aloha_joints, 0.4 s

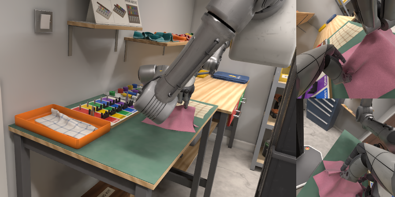R joints 37 64 -94 140 25 -37 12, 302 -128 92, 0 0 -100, 6 100 0, 1, tips 15 26 133, 21 37 128, 7 48 67, -11 47 60. L joints 29 9 -62 96 43 -64 -23, 431 -152 22, 1 -1 -100, 6 100 -1, 26, tips 14 -20 134, 16 -77 135, 7 -47 80, -11 -43 71. Torso joints 858. Base. Camera 12 886 434, 40 -87 -29, -89 -45 11
[0.509, 0.153, -1.085, 1.681, 0.751, -1.116, -0.396, 0.25, 0.014, -0.020, 0.134, 0.016, -0.077, 0.135, 0.007, -0.047, 0.080, -0.011, -0.043, 0.071, 0.640, 1.124, -1.642, 2.451, 0.434, -0.650, 0.208, 0.01, 0.015, 0.026, 0.133, 0.021, 0.037, 0.128, 0.007, 0.048, 0.067, -0.011, 0.047, 0.060, 0.858, 0.000, 0.000, 0.000]

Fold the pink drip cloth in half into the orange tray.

[0.509, 0.153, -1.085, 1.681, 0.751, -1.116, -0.396, 0.16, 0.015, -0.026, 0.134, 0.016, -0.069, 0.135, 0.007, -0.047, 0.080, -0.011, -0.044, 0.071, 0.640, 1.124, -1.642, 2.451, 0.434, -0.650, 0.208, 0.00, 0.016, 0.049, 0.126, 0.024, 0.026, 0.121, 0.007, 0.048, 0.068, -0.011, 0.047, 0.060, 0.858, 0.000, 0.000, 0.000]
